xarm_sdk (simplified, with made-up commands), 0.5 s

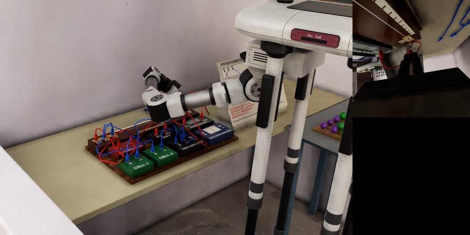R 691 -200 902, -40 -65 -64, 85 -53 0, 10. Base. Camera -393 1315 1676, 54 -72 -42, -79 -61 3
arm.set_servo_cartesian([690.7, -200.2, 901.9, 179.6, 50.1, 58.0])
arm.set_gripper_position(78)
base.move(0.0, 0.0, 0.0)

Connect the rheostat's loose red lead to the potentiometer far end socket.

arm.set_servo_cartesian([693.2, -199.4, 892.7, 179.6, 51.0, 57.9])
arm.set_gripper_position(0)
base.move(0.0, 0.2, 0.0)
